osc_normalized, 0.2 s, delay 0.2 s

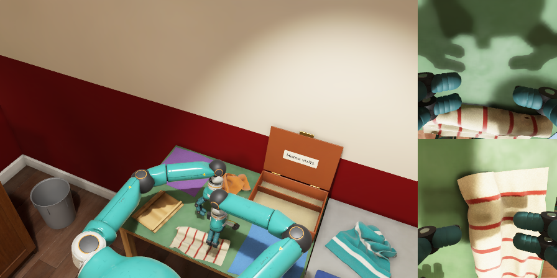R 446 -80 60, 0 1 -100, -100 -2 0, 47, tips 0 -32 129, 12 31 130, -12 32 130. L 546 -2 30, -30 -2 -95, 17 -99 -3, 47, tips 0 32 129, 12 -32 131, -12 -32 131. Base. Camera -341 -406 1336, 68 32 -66, 43 -90 0

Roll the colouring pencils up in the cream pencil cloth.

[0.000, 0.000, 0.000, 0.000, 0.000, 0.000, 0.26, 0.000, 0.000, 0.000, 0.000, 0.000, 0.000, 0.000, 0.000, 0.000, 0.016, -0.013, -0.010, -0.009, 0.022, -0.067, 0.25, 0.000, 0.000, 0.000, 0.000, 0.000, 0.000, 0.000, 0.000, 0.000, 0.000, 0.000, 0.000]
